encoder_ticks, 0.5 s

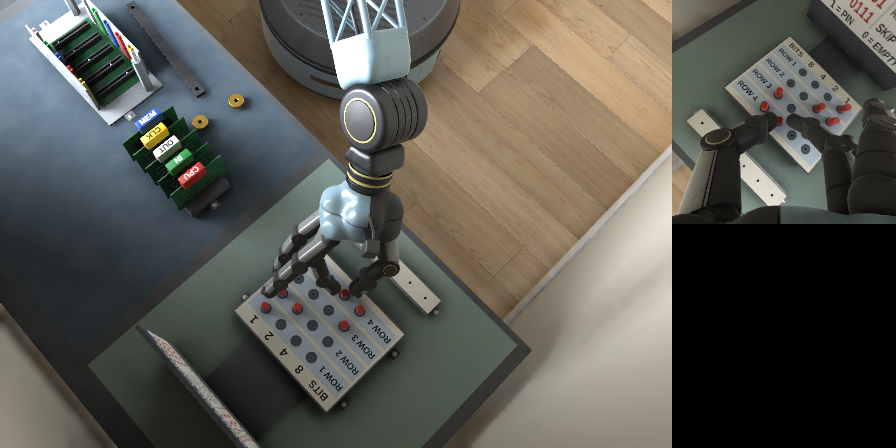R joints 4 60 33 68 115 -32 -50, 1051 199 882, 60 3 -80, 20 -97 11, 10, tips 0 -20 174, 30 109 170, 0 13 177, -30 96 175. Torso joints 435. Base. Camera 1255 201 1783, -31 -4 -95, -27 96 4
2092,2731,2420,2816,3362,1689,1485,10,0,-20,174,30,109,170,0,13,177,-30,96,175,435,0,0,2048

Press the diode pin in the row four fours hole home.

2115,2620,2426,2937,3379,1691,1517,44,0,-38,176,30,123,159,0,32,178,-30,122,159,436,0,0,2048
